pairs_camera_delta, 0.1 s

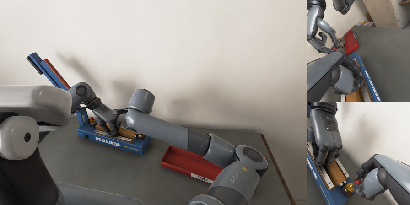R -60 94 812, 1 81 59, -8 -58 81, 5, tips 17 37 122, 25 59 124, 6 58 125, -14 43 56. L -197 137 866, 6 85 53, -94 -14 32, 0, tips 17 -44 121, 25 -60 124, 6 -55 122, -14 -42 56. Camera 673, -2 -84 -55

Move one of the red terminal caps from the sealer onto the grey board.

R: position x=+1 y=+1 z=+2 rotation rx=-0.1 ry=+0.0 rz=+0.1 grip=-5 thumb thumb_x=+0 thumb_y=+7 thumb_z=-2 index index_x=+0 index_y=-3 index_z=-1 middle middle_x=+0 middle_y=-4 middle_z=-2 ring ring_x=+0 ring_y=-1 ring_z=+1 | L: position x=+4 y=+15 z=+8 rotation rx=-0.4 ry=+0.4 rz=+0.2 thumb thumb_x=+5 thumb_y=-28 thumb_z=-15 index index_x=-2 index_y=+18 index_z=-7 middle middle_x=+0 middle_y=+8 middle_z=-5 ring ring_x=+0 ring_y=+0 ring_z=+0
